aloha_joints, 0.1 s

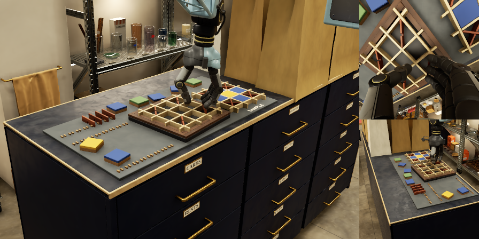R joints -54 94 -63 115 110 69 67, 614 29 82, 5 5 -100, -69 -72 -7, 34, tips 0 -30 176, 30 28 177, 0 27 178, -30 28 178. Torso joints 861. Base. Camera -117 997 574, 58 -70 -42, -76 -65 2
[-0.936, 1.636, -1.092, 1.999, 1.918, 1.196, 1.174, 0.22, 0.000, -0.030, 0.176, 0.030, 0.028, 0.177, 0.000, 0.027, 0.178, -0.030, 0.028, 0.178, 0.861, 0.000, 0.000, 0.000]

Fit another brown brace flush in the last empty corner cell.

[-0.933, 1.640, -1.084, 1.993, 1.924, 1.191, 1.172, 0.23, 0.000, -0.030, 0.175, 0.030, 0.028, 0.178, 0.000, 0.027, 0.178, -0.030, 0.027, 0.178, 0.861, 0.000, 0.000, 0.000]
